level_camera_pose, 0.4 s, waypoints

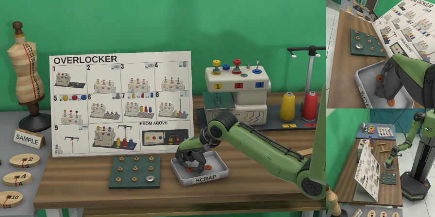R 60 845 1124, 0 100 0, -75 0 66, 10, tips 17 29 107, 18 63 109, 7 45 64, -10 42 58. Base. Camera 856, -1 48 87, 100 3 0
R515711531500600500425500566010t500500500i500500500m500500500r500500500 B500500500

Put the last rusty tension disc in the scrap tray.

R515714531500600500425500566000t500503499i501495497r500499501
